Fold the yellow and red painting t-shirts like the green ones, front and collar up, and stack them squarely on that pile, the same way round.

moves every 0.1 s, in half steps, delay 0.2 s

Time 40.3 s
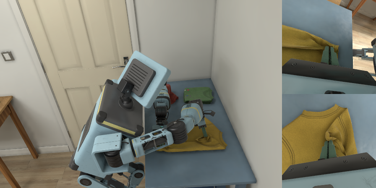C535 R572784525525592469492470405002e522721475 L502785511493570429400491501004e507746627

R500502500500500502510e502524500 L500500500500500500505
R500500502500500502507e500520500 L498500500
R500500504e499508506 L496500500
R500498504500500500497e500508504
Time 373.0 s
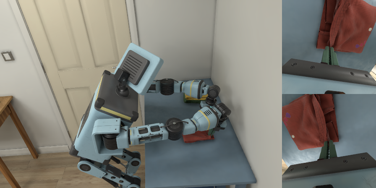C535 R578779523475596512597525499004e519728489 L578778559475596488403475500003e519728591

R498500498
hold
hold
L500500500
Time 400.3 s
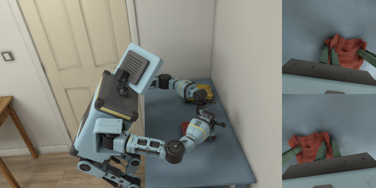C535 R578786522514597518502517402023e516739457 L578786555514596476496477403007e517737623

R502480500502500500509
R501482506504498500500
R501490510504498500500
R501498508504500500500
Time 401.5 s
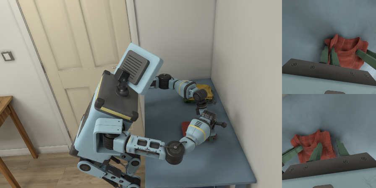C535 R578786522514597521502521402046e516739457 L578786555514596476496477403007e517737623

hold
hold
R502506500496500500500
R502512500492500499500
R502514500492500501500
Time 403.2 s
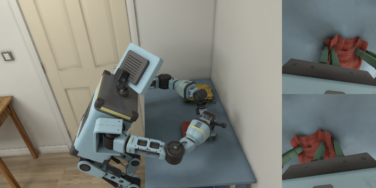C535 R578787524514596523503523403029e516741458 L578786555514596476496477403007e517737623

R500506504508498499500
R500506504510498499497
R501506508512498501490
R501506508512498501494
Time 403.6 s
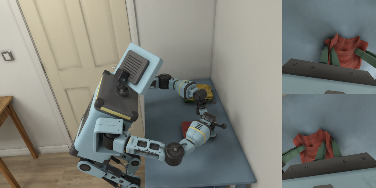C535 R578787525514595529504529404019e516742456 L578786555514596476496477403007e517737623

R501504506508500501500
R500504504506500501496
R499504506504500500493
hold
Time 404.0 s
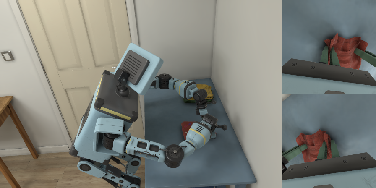C535 R578787526513593536505535407013e515744455 L578786555514596476496477403007e517737623

R502508500
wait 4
R500506498500500500500
hold
R500508500
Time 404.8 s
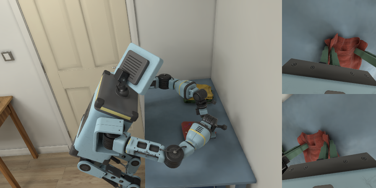C535 R578787527513592537505537407007e515745455 L578786555514596476496477403007e517737623

hold
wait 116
R500500500498500498500 L500500500498500498500
R500492500494500495500 L498492500497500494500
R498480500493502491500 L496480500495500489500
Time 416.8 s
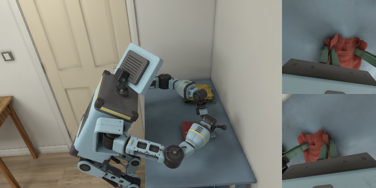C535 R578787527514592537505537407007e515745455 L578786555514596476496477403007e517737623

R496470500492502485500 L496470500494502485500
R494464499492502483500 L494464501494502483500
R494462499492502483500 L492462501494502483500
R490462501496502483500 L490462501496500483500
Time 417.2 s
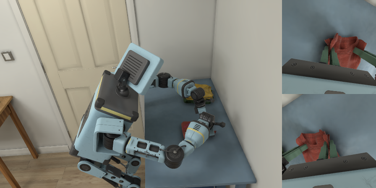C535 R578783527521592533507532405007e514743453 L578782555521594473493474404007e516736628

R486464502498502484500 L488464501500500482500
R486464500500500482500 L486466500500502482500
R484466500500500482500 L486466502500502484500
R484466502500502484500 L488466503500504484500e491482523
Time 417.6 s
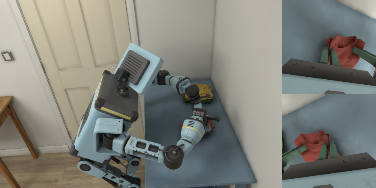C535 R575775527533590528509527404007e514739449 L576774555533590470489473404007e514734635

R485464504500504486500 L490466503500504486500
R485464506499506490500e501480494 L489466505499506488500
R483464506499506492500 L491464507499506492500
R483464508499506492500 L493464507499506494500
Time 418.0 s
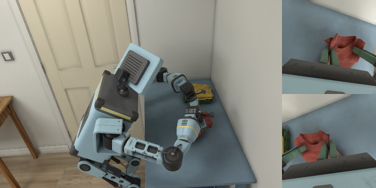C535 R572767528545585528511526404007e513737446 L573766556544585469484474405007e512731640

R485464510499508494500 L495464510499508492500
R487466513501508494500 L495466512499508492500
R488466515501506492500 L497466512499508494500
R491466513499506492500 L499466512501508494500
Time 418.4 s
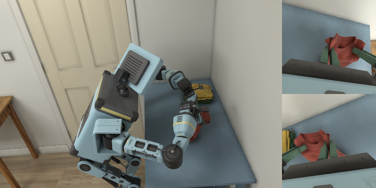C535 R568759529552582524507524403007e514733446 L571758558547581466477475406007e510729643

R495468513499508494500 L499468512501508492500
R498470516498510496500 L500470516499508494500
R500472520498510498500 L502472518498510498500
R500472520498508498500e509474527 L504470519500510498500e491484513
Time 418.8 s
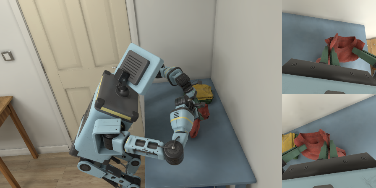C535 R566751533558579521502524403007e516729451 L570750561550578463469476408007e508726648

R500472520500508498500e507472527 L506470519500508498500e490484515
R500472522500510498500 L508472521498508498500e491488513
R501472526500510498500 L510474523498510498500
R501474530500510498500 L511474527500510498500
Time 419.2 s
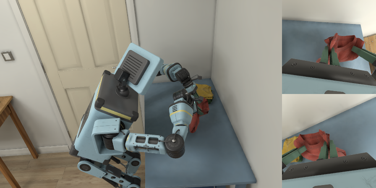C535 R567745536560578517497523403007e517724455 L571744565549577460463476410007e506724650

R501474530498510498500 L511474527500510498500
R503474530498510498500 L513474528500510498500
R503476532500510498500 L515476530498508498500
R503478532500508498500 L517478530498508498500
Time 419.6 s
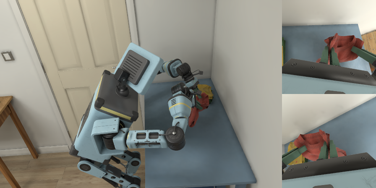C535 R567739543563577511489523403007e519720464 L573739570546577455456476413007e504722653

R503480530498508498500 L517480528500508498500
R501484524500506498500 L514484522500506498500
R500490518500504498500 L508490515500504498500
R501494508 L503496508
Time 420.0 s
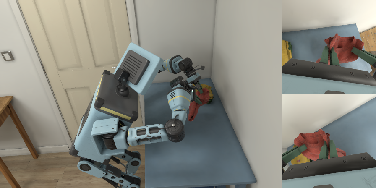C535 R567734550564576507483523404007e519716474 L577734577544576452450477417007e503722654

hold
hold
hold
hold
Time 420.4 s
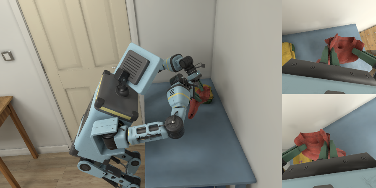C535 R568733552565576505482523404007e519715477 L578732579544575451448477418007e503721655

hold
hold
hold
hold
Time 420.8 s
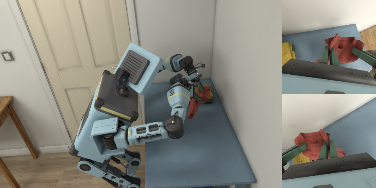C535 R568733552565576506482523404007e519715477 L578732579544575451448477418007e503721655

hold
Le507522493
Le511540487
L502500498e516546478
Le515546475
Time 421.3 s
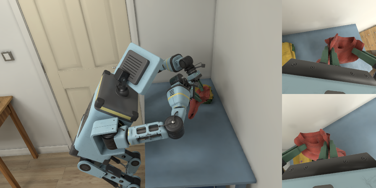C535 R568733552565576506482523404007e519715477 L578732579544575451448477417007e504726653

L500500500e513546475
Le513548471
Le514546467
Le514544463
